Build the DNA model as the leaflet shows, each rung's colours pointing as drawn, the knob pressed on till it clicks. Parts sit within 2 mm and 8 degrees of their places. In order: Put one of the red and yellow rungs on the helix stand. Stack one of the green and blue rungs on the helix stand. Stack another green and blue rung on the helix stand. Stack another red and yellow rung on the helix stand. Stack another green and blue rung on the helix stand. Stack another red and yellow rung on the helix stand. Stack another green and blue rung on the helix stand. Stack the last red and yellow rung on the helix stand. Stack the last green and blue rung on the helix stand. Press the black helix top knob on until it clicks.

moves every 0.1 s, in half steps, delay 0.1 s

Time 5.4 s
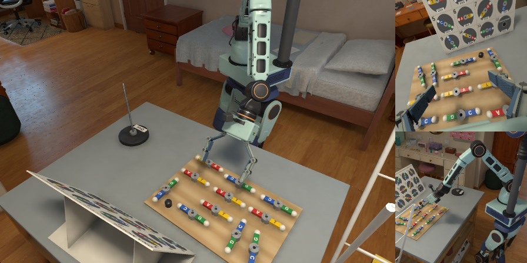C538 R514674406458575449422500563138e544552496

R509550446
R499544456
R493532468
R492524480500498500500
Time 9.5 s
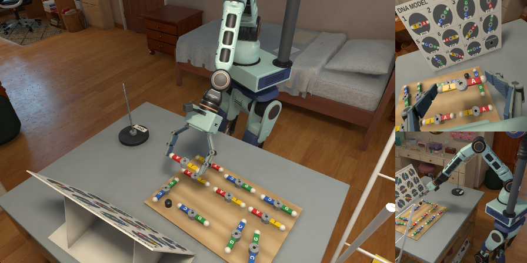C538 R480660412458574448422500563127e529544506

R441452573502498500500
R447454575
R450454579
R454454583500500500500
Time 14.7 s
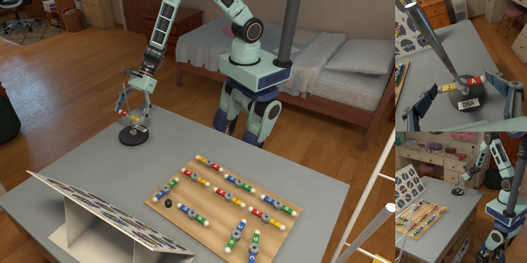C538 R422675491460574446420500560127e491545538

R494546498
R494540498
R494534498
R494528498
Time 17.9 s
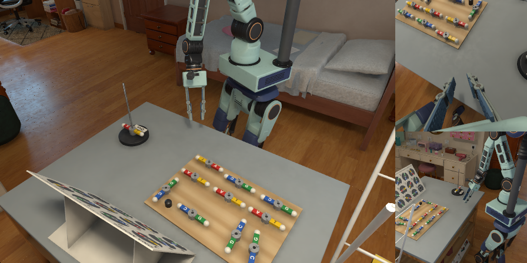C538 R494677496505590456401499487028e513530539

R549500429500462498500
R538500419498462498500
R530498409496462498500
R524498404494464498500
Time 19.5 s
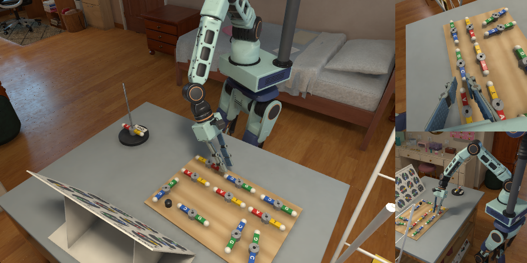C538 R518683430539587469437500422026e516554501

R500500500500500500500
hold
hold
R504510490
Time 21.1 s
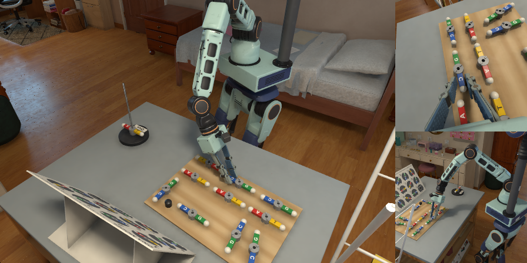C538 R522692425539587468437500423020e516561496

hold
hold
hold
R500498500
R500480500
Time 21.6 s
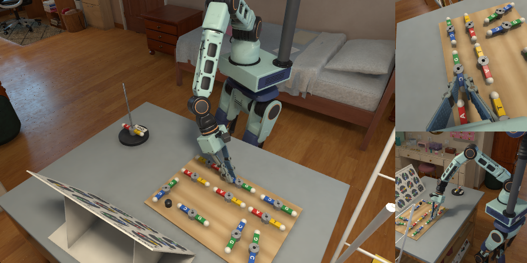C538 R522692425539587468437500423015e516561496

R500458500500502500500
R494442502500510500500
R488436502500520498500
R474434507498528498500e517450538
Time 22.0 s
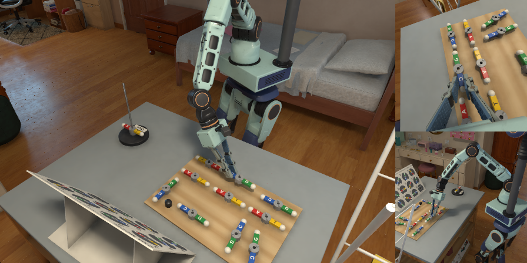C538 R521684425537587467434500425016e518556499

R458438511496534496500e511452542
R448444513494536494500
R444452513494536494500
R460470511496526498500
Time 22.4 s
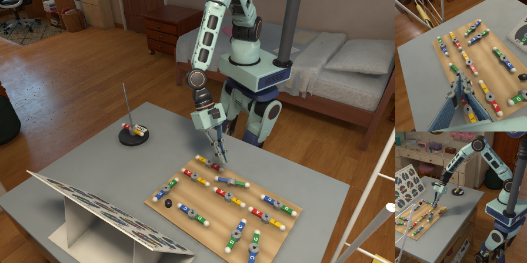C538 R511669427529584455416500446000e519543511

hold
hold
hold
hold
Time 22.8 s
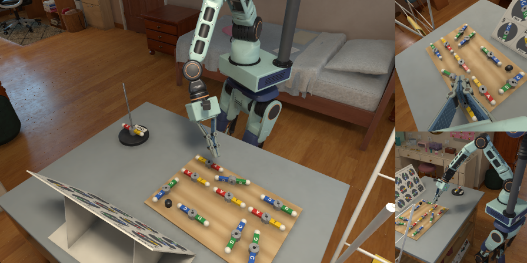C538 R508667428526584451412500453000e520542512

R504502498506504502540
R506502496510510506540
R510504494514514508540
R512504496520516508540
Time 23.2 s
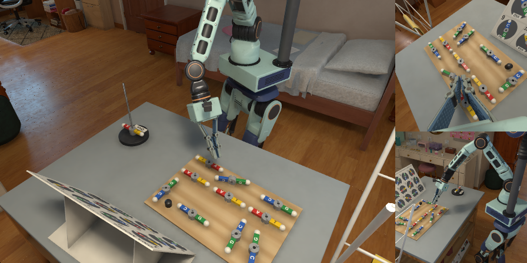C538 R509667428523586454410500456009e523542511

R512506492524518510540
R514508490526520511540
R516508492526522509540
R516506492526524509540
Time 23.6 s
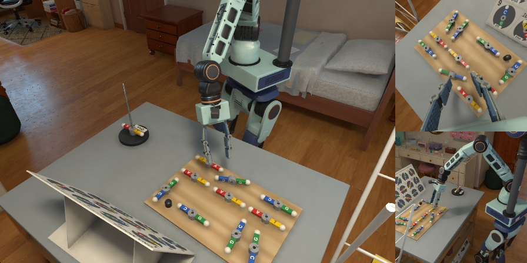C538 R512669426510595469404500470072e541544503

R514508492528524507540
R516508490528522505540
R516510492528522505531
R516512492528522505500
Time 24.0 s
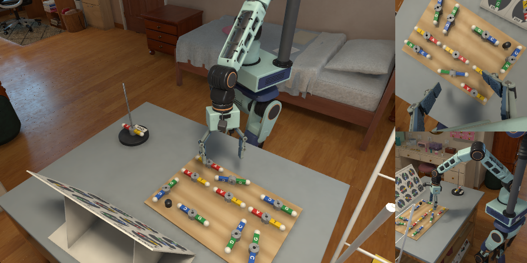C538 R515670424503599486401501485122e551551496

R518514492528522503500
R516514492528522501500
R516516492528522499500
R516520492526520497500
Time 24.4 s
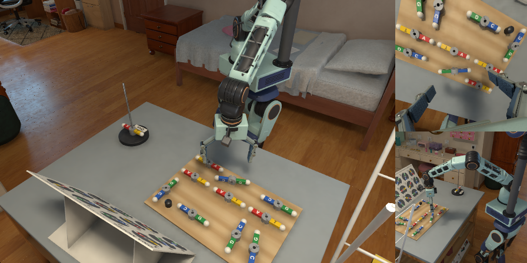C538 R519673423500600508400500502138e556564487

R516522494524518498500
R514524494522518498500
R512528496518514496500
R508532496514512496500
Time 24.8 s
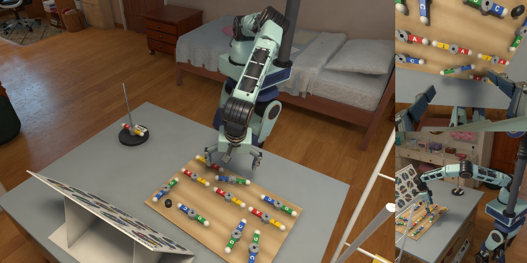C538 R522679421504596528402499518138e550585478

R506532496508508498500
R504528498504504498500
R502516500
R500506500
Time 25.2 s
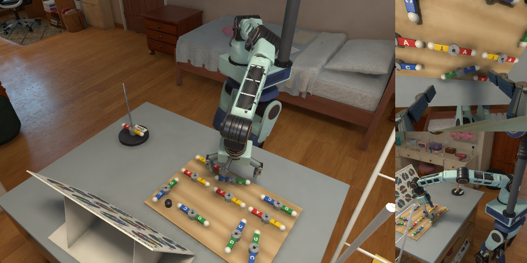C538 R524684421508594534403500523138e547592476

hold
hold
R500516502
R500532504
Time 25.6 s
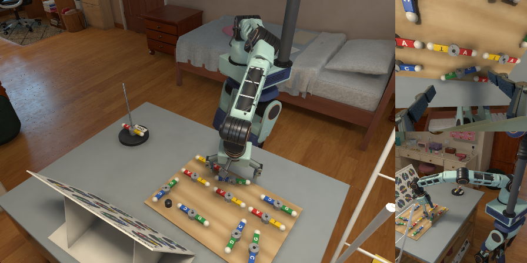C538 R524685421508594533403500523138e547593476

R500536504
R500534502
R500530500
R500524498
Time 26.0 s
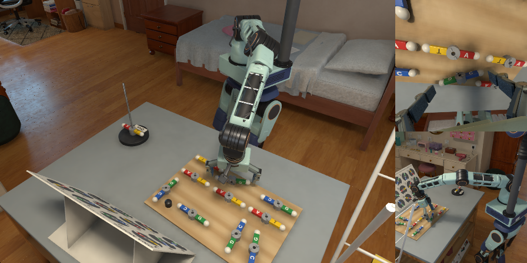C538 R524692421508594533403500523138e547596476

R500518500
R500514500
R500508500
hold
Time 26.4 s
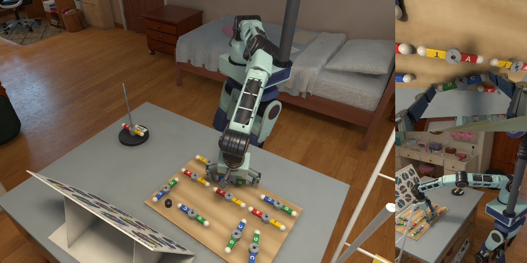C538 R524697421508594533403500523138e546599475

hold
R500500500500498500474
R500500500
hold
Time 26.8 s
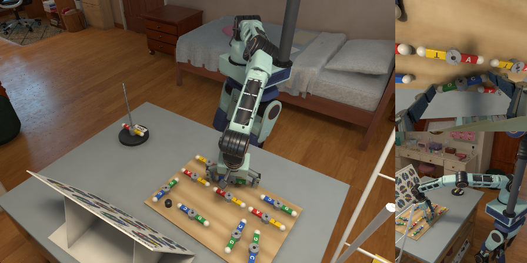C538 R524697421508594533403500523138e546599475

hold
hold
hold
R500498500
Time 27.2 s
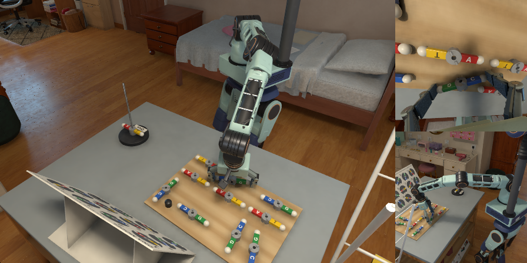C538 R524697421508594533403500523127e546599475

R500482500
R498464500498502500500
R488452508494510502500
R478450520492518502500
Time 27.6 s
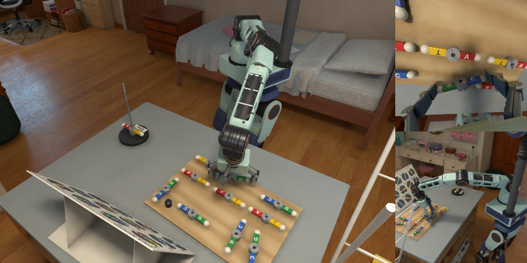C538 R523692421508594532403500524127e547596476

R465454535486524504500
R455462549482528506500e523402532
R451470559480530508500
R449478563482530510500
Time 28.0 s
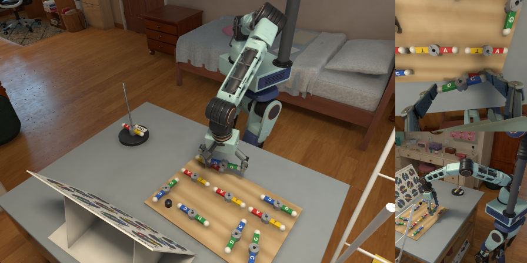C538 R515683430510598519410501543127e550576481

R447486567482528512500
R447490567480526514500
R447494565478526516500
R445496561478524518500
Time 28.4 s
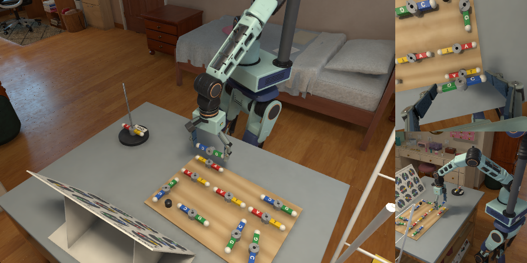C538 R503680444502600501421501561127e552558490

R443500555480524520500
R445502549480524522500
R447504543480524522500
R447504539482524522500
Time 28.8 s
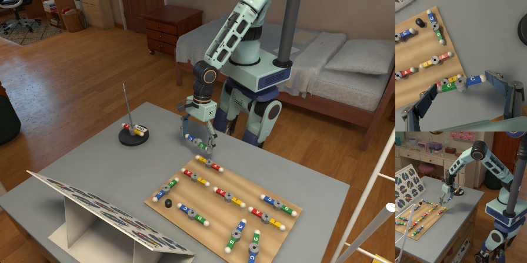C538 R491680456486598486434501575127e551548498

R449506531484524522500
R451508527484524522500e470488515
R453510527486526524500e442486521
R455510527488528524500e409484532
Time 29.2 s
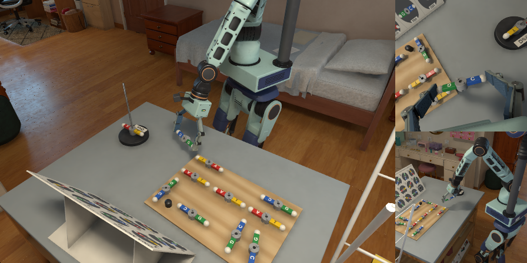C538 R478682464463591479451500587127e542543504

R456506521490528524500e420496520
R458506517490526522500e456512499
R462508515492526522500e486524478
R464508515492528522500e501530468
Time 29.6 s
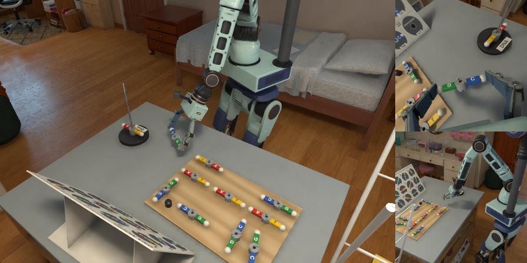C538 R470683468447583482468500595127e531543506

R462508517494530524500e511538460
R464508513496530524500
R466510513498530524500
R468510513498530522500
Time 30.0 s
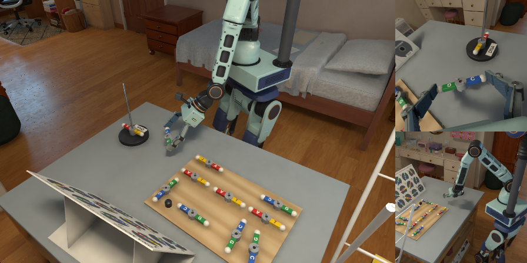C538 R462685471430571494491500600127e532551498

R470510513498528522500
R474510513500528520500e515552462
R476510510502526518500e513552464
R480510508502524516500
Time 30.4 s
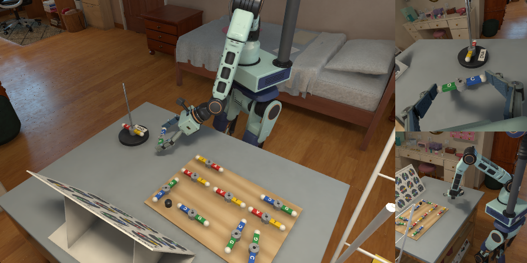C538 R456688474420560511513500599127e535562489

R480512510502522516500
R482512508504520514500
R484510506504518514500
R486512506502518512500
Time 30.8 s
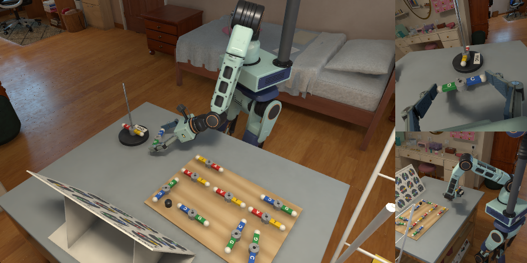C538 R452690477417550526530500595127e534573483

R488512506502514510500
R492510506504514510500
R494510504504512508500
R494514502502508506500
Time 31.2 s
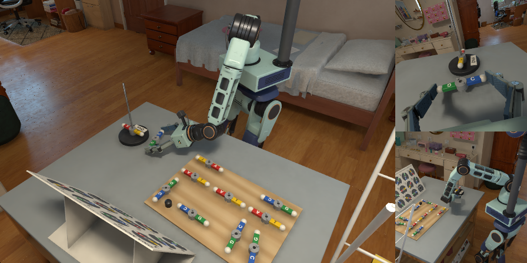C538 R450693478418542538542500591127e532582480

R496518502
R500522502500502500500
R500520500
R500516500
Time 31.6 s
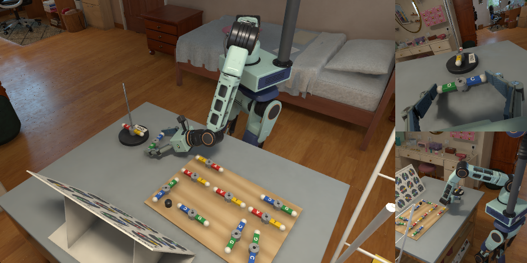C538 R449697478418541541545500589127e531588479

R500508498
hold
hold
R500500500500500500511
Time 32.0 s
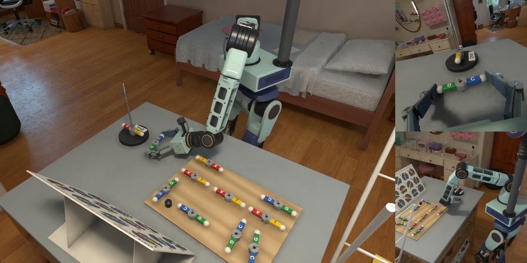C538 R449698478418541541545500590127e530590479

hold
hold
hold
R502498500
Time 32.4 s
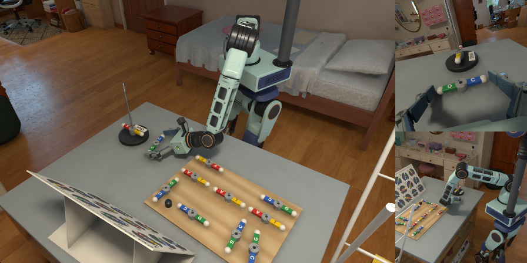C538 R449698478418541541545500590138e530590479

R508484496
R516464492500498500500
R520440492498492496500
R520424496496484490500
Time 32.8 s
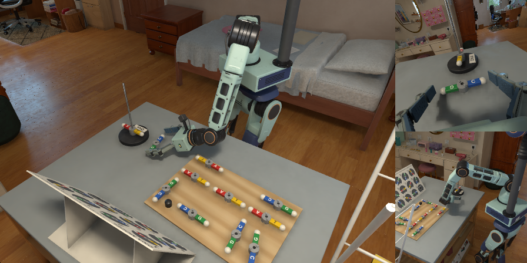C538 R451693477418541539543500590138e532586479

R514416502496476486500
R510414508496472482500
R508414510496472480500
R506416512496472478460
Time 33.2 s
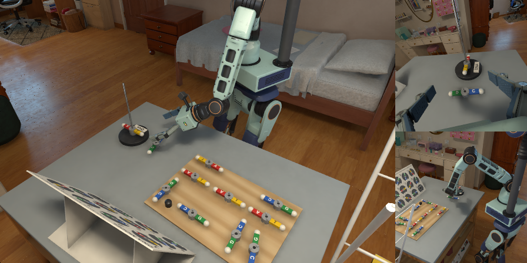C538 R454674477417552521524500597138e536561489

R504420512498472478460
R502422512498472478460
R502426510500472478460
R502426510502470480460
